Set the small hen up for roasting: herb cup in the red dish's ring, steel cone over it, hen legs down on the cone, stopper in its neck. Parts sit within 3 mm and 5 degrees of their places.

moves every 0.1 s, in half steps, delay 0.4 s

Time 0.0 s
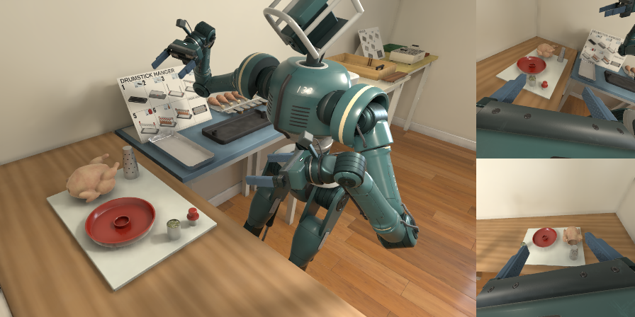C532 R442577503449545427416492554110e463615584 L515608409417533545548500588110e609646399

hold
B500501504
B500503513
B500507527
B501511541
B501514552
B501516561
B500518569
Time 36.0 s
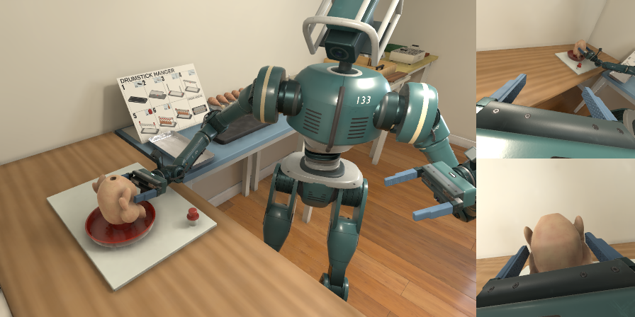C532 R420641425448474419416499554110e481636534 L593609384406533489489500599110e676646430

R560466524521486486500
R560476510530480482500
R556488501535478482500
R555498496536478483500
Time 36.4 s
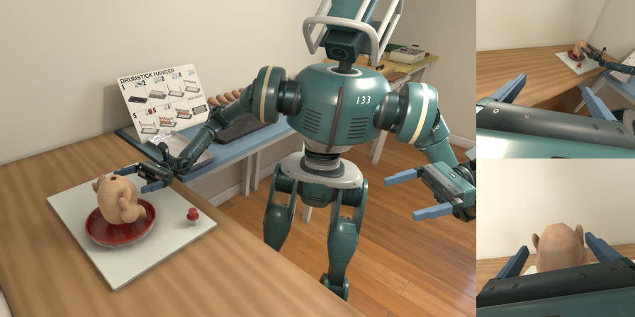C532 R425636431448474419416499554110e487633541 L593608384406533489489500599110e676646430

R555504496536478483500
R556506498538478484500e515518494
R557510499539478487500e497508494
R556512501538478489500e485508490
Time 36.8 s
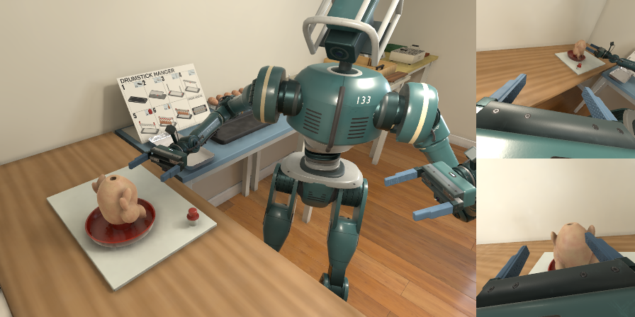C532 R438630434457498410410499543110e495626551 L593608384406533489489500599110e676646430

R556512501540478490500e472506485
R556514501542478491500e462508477
R554516502541478492500e455506473
R549520502537480495500e448492478
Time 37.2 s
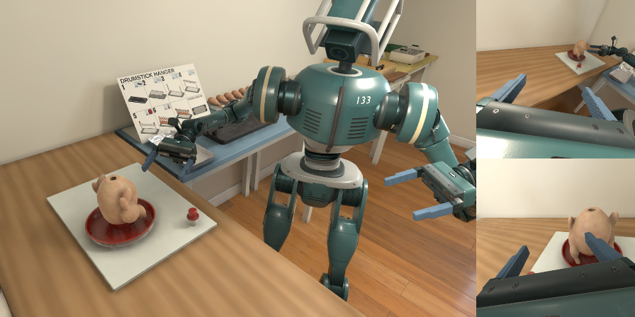C532 R450631434474527407404499527110e500631550 L593608384406533489489500599110e676646430

R541524500531482497500
R535536494526484498500
R526542487519490499500
R515540485511494501500
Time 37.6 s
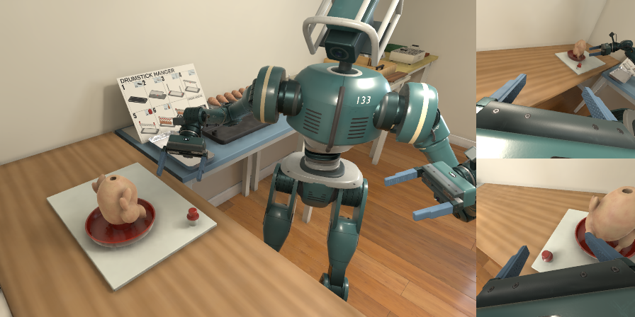C532 R462635434491554417401499511110e493632545 L593608384406533489489500599110e676646430

R507530488
R502516492
R500506496
hold
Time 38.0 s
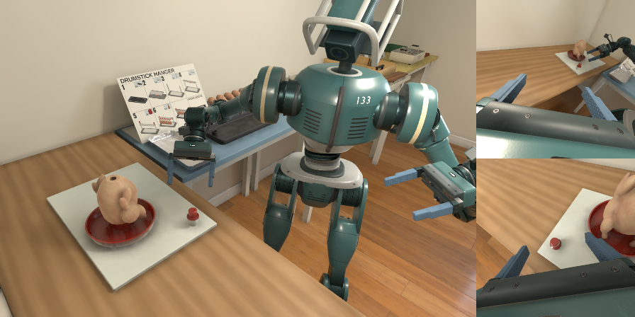C532 R470642433500570428400500500110e483628542 L593608384406533489489500599110e676646430

R500500500
hold
hold
R502512496501500498460
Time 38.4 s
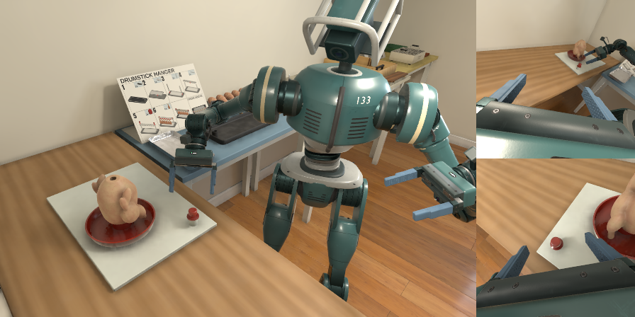C532 R471646431500571429400499499110e482629541 L593608384406533489489500599110e676646430

R505526491501500498460
R506540485499500497460
R506546481498500499460
R503542481500500500468e496506491
R501534485
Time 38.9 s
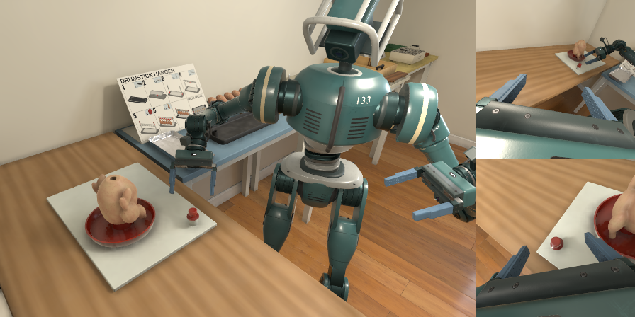C532 R471648430501571430400500499104e482629541 L593608384406533489489500599110e676646430

R501526489
R502518492
R500508496
hold
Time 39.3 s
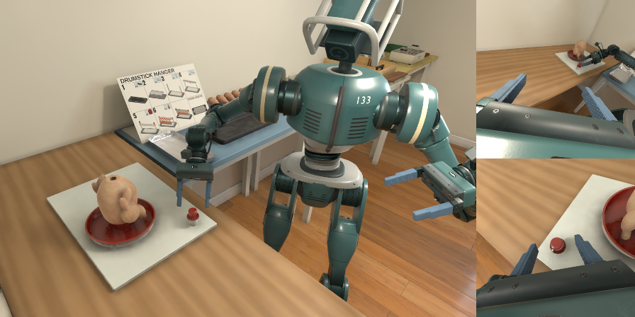C532 R472656427501571429400500499068e482631539 L593608384406533489489500599110e676646430

R500500500
hold
R500500500500500500460
R500500500500500500460
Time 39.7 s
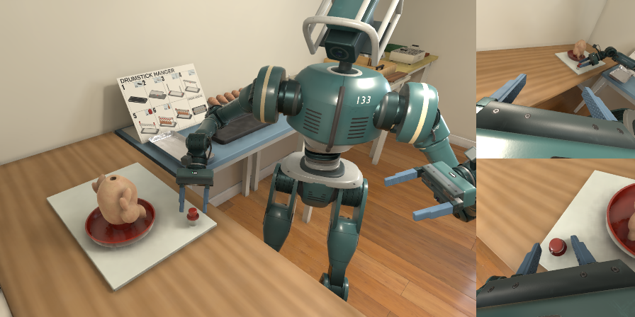C532 R472659425501571429400500499058e481632538 L593608384406533489489500599110e676646430

R500500500500500500460
R500500500500500500460
R500500500500500500464
hold
R500498500
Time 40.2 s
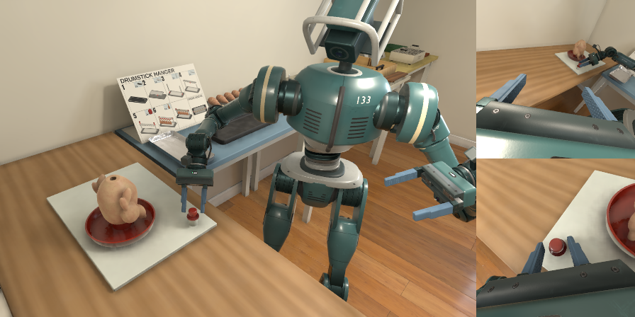C532 R472659425501571429400500499041e481632538 L593608384406533489489500599110e676646430

R500488500
R498476499
R496468500
R493462501
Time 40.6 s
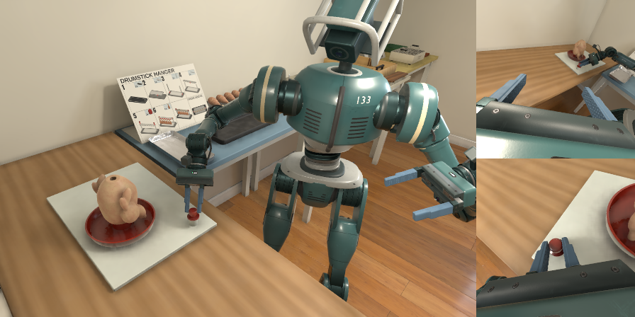C532 R472659425501571429400500499026e481632538 L593608384406533489489500599110e676646430

R488454500
R482446499500502500500
R470434502500514500500
R455424503500526500500e471488486
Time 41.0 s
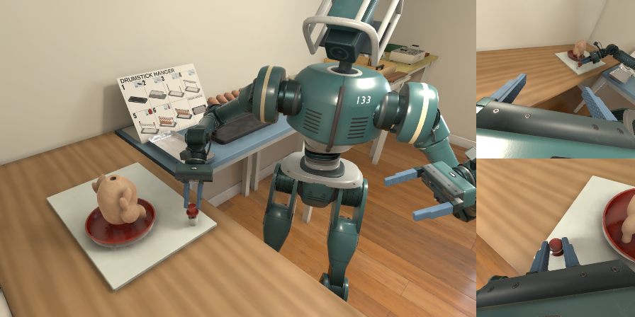C532 R471654425501571429400500499026e480631537 L593608384406533489489500599110e676646430

R443422505498536499500e468484480
R435426506500544500500
R428432506500548500500
R423436508499548502500
